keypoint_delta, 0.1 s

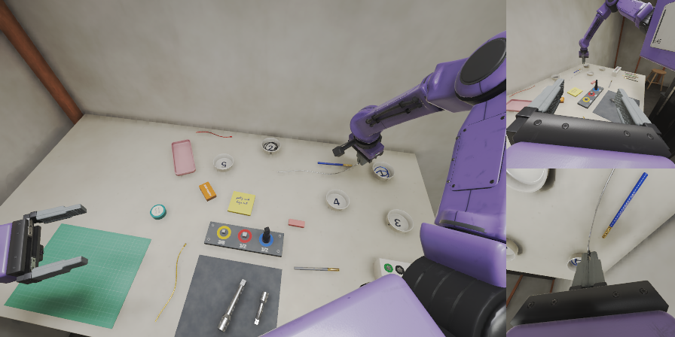R 368 626 522, 31 93 17, -47 -1 88, 4. L -336 445 184, 93 8 35, 33 15 -93, 94. Base. Camera 709, 0 79 61, 100 0 0

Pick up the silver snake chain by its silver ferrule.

R479446498498499511500499501 L500500500500500500500500500 B500500500
